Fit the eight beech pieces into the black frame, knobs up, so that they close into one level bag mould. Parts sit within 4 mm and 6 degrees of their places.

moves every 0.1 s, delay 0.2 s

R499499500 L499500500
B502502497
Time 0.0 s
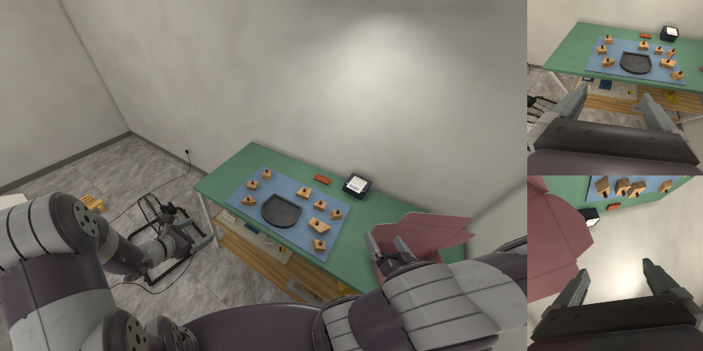C544 R602648329504518598402483507094e601569271 L450652337542554573584508446094e437556276

B508506488
L499500500 B515512475
B523518463
B531523452
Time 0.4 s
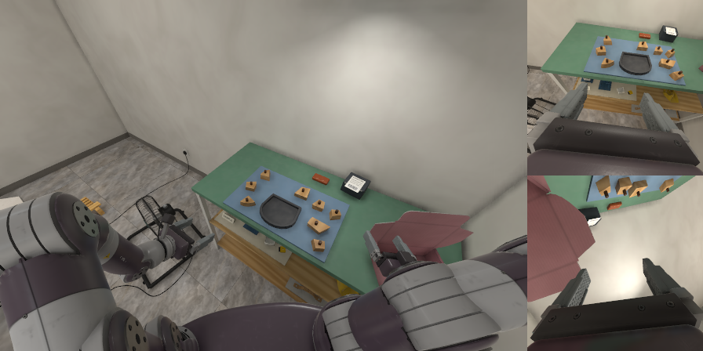C544 R602648329504518598402483507094e600569273 L450651338542554573584508446094e436556278

B538527442
R499500502 B543530434
B547533427
B550535422
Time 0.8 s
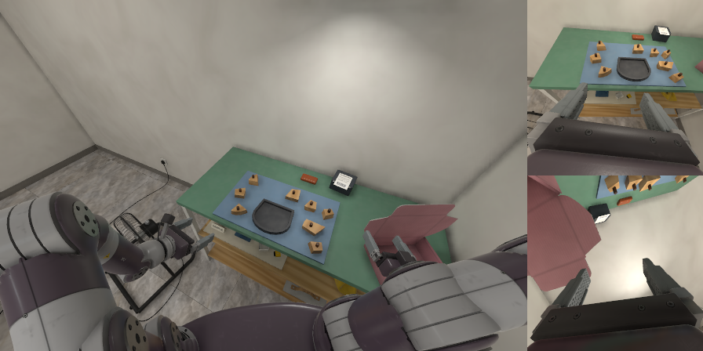C544 R602648329504518598402483507094e601569272 L450652337542554573584508446094e437556277

B552536420
B553536420
B551535422
B548533426
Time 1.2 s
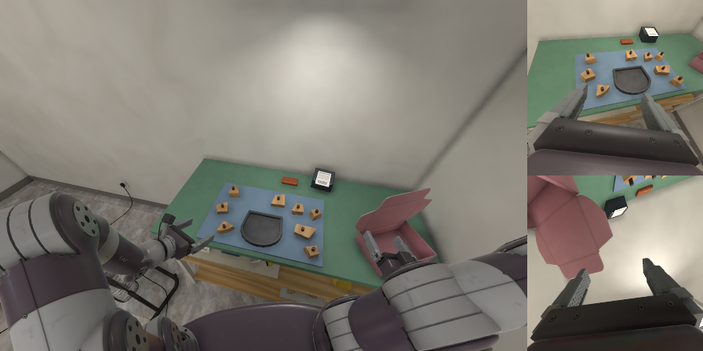C544 R602648329504518598402483507094e601569272 L450652337542554573584508446094e438556277

B544531432
B539528439
B533524448
B526519459
